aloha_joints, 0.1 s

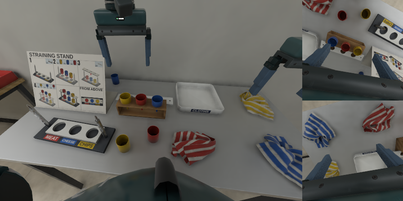R joints -16 129 32 111 -52 86 -144, 375 -300 295, 0 0 -100, 0 100 0, 110. L joints 134 27 -109 91 128 -93 66, 428 107 334, 0 0 -100, -14 99 0, 103. Torso joints 394. Base. Head 6 43. Camera 112 8 478, 73 7 -68, 10 -100 0
[2.342, 0.474, -1.902, 1.593, 2.243, -1.625, 1.159, 0.94, -0.285, 2.248, 0.561, 1.931, -0.901, 1.509, -2.513, 1.00, 0.394, 0.000, 0.000, 0.000, 0.098, 0.750]

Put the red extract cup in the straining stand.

[2.332, 0.463, -1.939, 1.676, 2.236, -1.533, 1.336, 0.90, -0.285, 2.248, 0.562, 1.930, -0.901, 1.509, -2.513, 1.00, 0.394, 0.000, 0.000, 0.000, 0.098, 0.750]
